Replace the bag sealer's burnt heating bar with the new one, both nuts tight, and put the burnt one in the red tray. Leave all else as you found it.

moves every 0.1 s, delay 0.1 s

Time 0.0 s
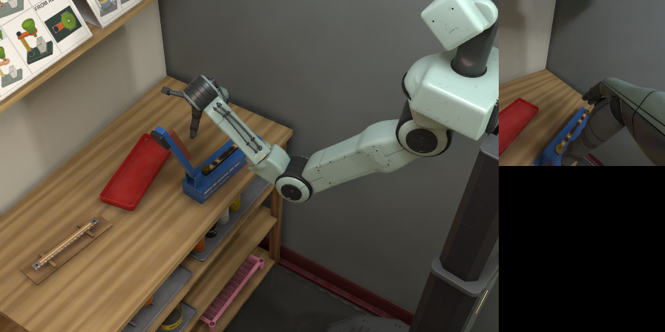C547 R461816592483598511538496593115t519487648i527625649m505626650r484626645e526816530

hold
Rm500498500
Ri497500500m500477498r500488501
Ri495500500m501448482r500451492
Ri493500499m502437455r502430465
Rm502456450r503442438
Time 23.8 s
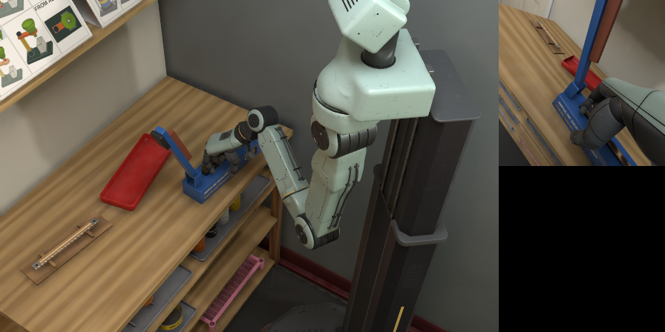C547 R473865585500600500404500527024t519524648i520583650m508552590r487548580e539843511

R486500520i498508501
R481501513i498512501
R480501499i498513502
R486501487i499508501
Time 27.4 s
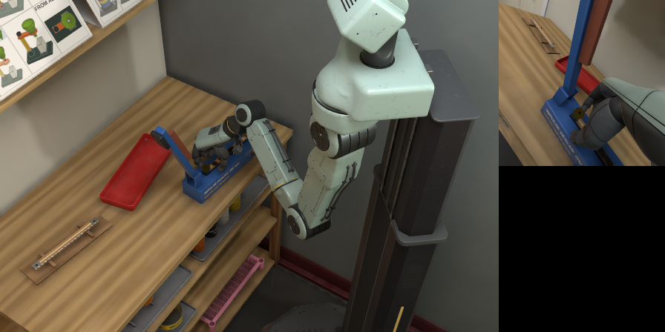C547 R465865590500600500404500527027t519524648i519589650m508552590r487548580e534842518

hold
Ri500497500
hold
Ri500499500
R497499499t500503500i501500500
R494499498t501502500i501496499m500500499
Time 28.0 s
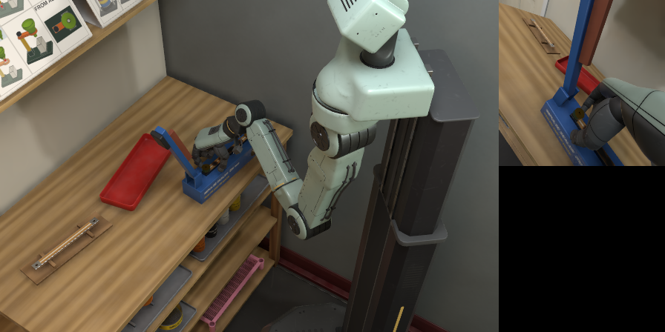C547 R465865590500600500404500527027t519524648i519589650m508552590r487548580e534842518

R492499498t501506500i501492499m500500497r500500497
R492499498t501508499i501490499m500499496r500500496
R494500498t500498501i499502501m499500501r500500501
Rt499499501i499502501
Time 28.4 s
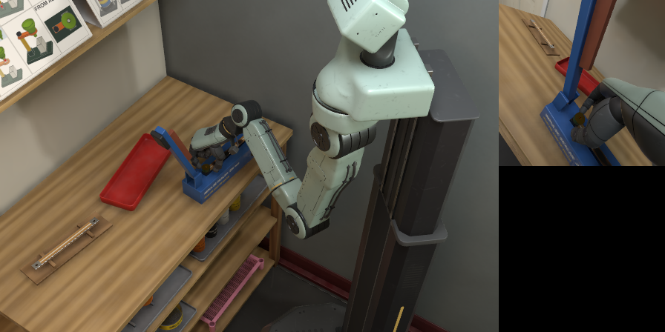C547 R462864589500600500404500527017t520530648i521581649m508552587r487548577e533841518

Rt500498500i500501500m500501503
Rt500505499i500494499m500501500r500500499
Rt500503500i500498500m500501501r500501500
Rt500504500i500497500r500500501
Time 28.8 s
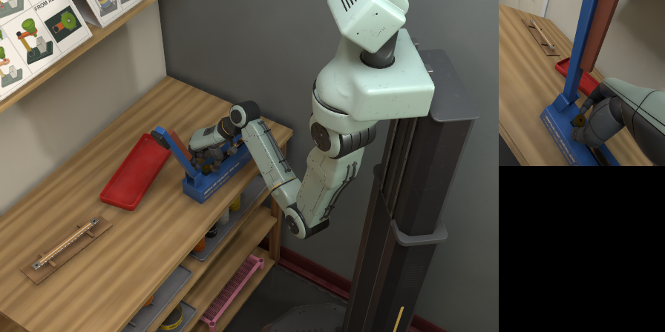C547 R461865588500600500404500527018t520530648i520582650m508552589r487548579e533841518

Ri500497501m500500501r500500501
Rt500504500
Ri501496500
Rt500501500
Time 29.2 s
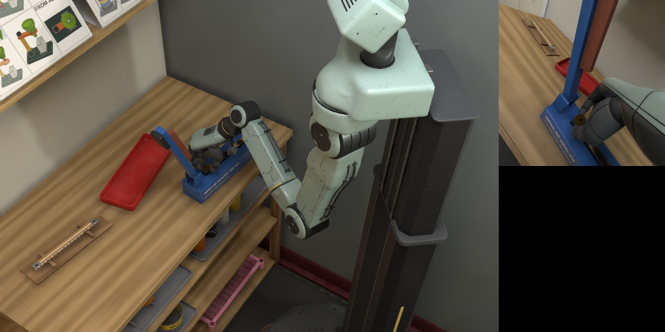C547 R461865589500600500404500527013t520534648i520579650m508552590r487548580e533841518

Rt500504499i501493498m500500498r500500498
R500499500m500499496r500500496
R500498500t500505499
R500496500t500506499m500500496r500500496
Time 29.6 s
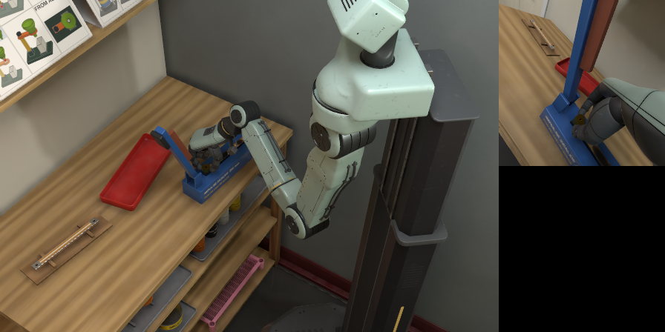C547 R461864589500600500404500527011t520534648i521577650m508552588r487549578e533841518

Rm500500496r500500497
Rt501506499m500500496r500500497
Ri500494499m500500496r500501497
Rm500500496r500501497
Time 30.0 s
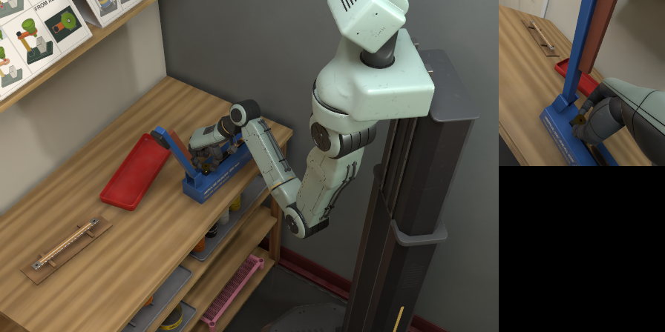C547 R461863589500600500404500527010t519535649i521576650m508552583r487549574e533841519

R500499500t501506498r500501497
R500494501t501507498m500501498
R498487502i501493498m500501498r500501498
R491488510500501500500m500501498
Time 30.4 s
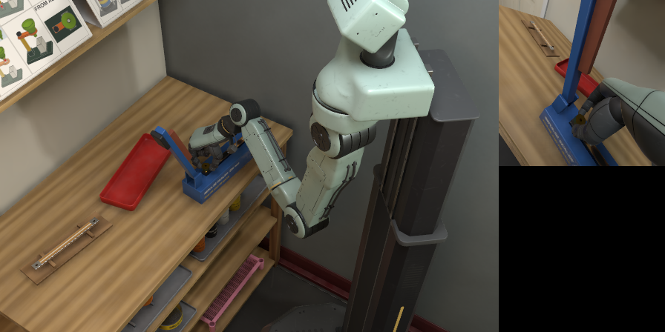C547 R461862589500600500404500527010t520535648i521577650m508552579r487550570e533841519

R481493521500503500500m500501498r500501498
R473497531500505500500r500501499
R468499536500506500500t500508498i501492498
R469509534500506500500t500509498i501491498
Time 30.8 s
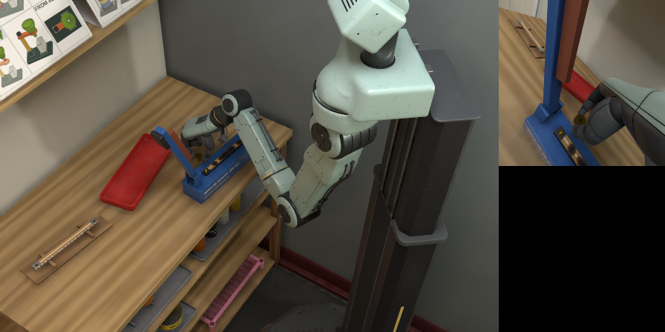C547 R454859597500600500405500531011t520535648i521576650m508554576r487551568e526838528

R473520530501505501500
R483531519501503501500t501509498
R493537506501502501500
R499536500
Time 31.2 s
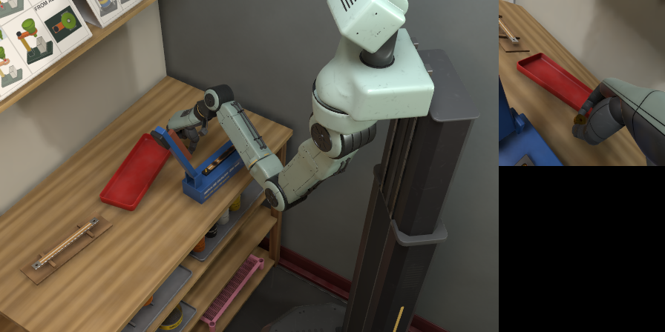C547 R442867610501600499407501538011t520536648i521576650m508554576r487551568e519834537

R501530499
R501523499
R501517499t501508498i501492498
R500509499t500503499i500497499
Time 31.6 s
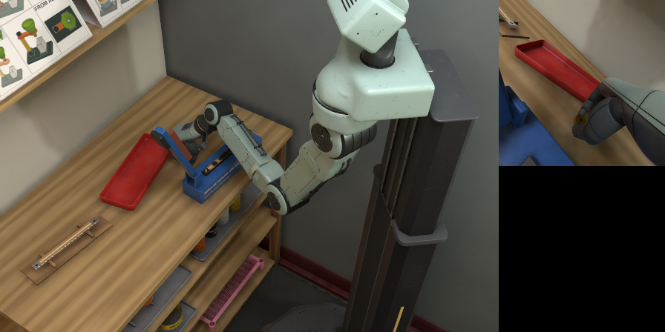C547 R442881610500600499408501538011t520536648i521576650m508554576r487551568e521835534

Rt500499500i500501500
hold
Rt500499500
Rt500499500i500501500
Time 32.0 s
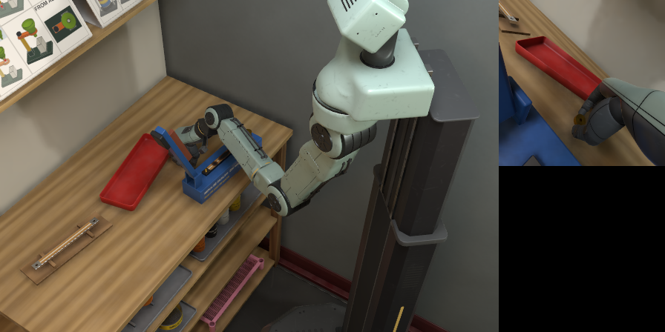C547 R442883610500600500408500538013t520534648i520578650m508554576r487551568e521835533

Rt500498500i499502500
Rt500495500i499506500m500500502r500499502
Rt500495500m500497505r500498506
Rt500497500m500499509r500497508
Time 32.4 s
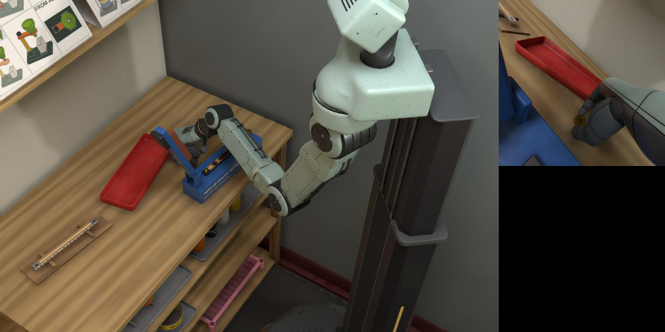C547 R442883610500600500408500538017t519532648i520581650m508554576r487551568e521835533

Rm500500505r500498508
Rm500500503
Rm500500503r500500503
hold
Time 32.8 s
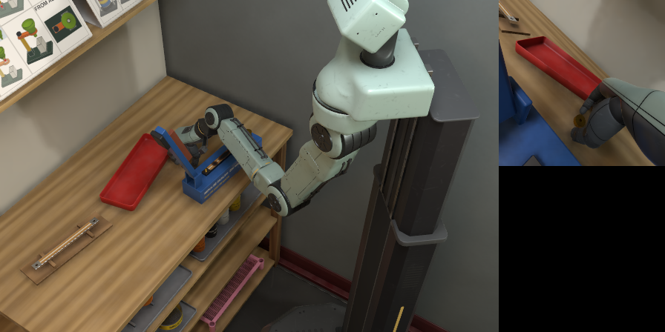C547 R442883610500600500408500538021t519529648i520585650m508552584r487548578e521835533

Rm500500503r500500501
R500499500t500499500m500500503
R500488500501501501500t500497500i500502499
R500472500502502502500m499501502
